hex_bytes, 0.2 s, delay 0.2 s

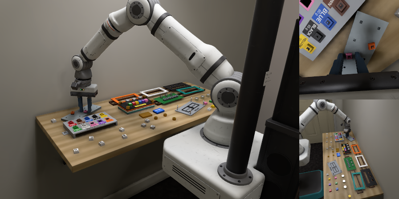R -282 470 1017, 0 100 0, -100 0 7, 28. Camera 498, 1 37 93, 100 -3 0

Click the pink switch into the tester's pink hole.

800800800800800800FFF
